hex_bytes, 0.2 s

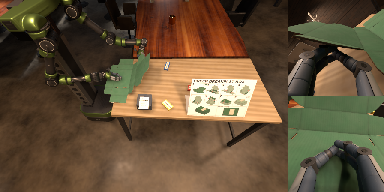R -303 995 913, 95 28 -9, -4 -17 -98, 0, tips 0 -3 145, 12 5 146, -12 6 146. L -93 918 1047, 7 -7 -100, -67 74 -10, 0, tips 0 1 143, 12 -6 146, -12 -5 146. Base. Camera 1817, -6 82 56, 100 7 0

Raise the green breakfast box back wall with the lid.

800800800800800800FFF8008008008008008008008008008C77F77FC7C68D099AFFF8008138078007EE8058007EB808800800800
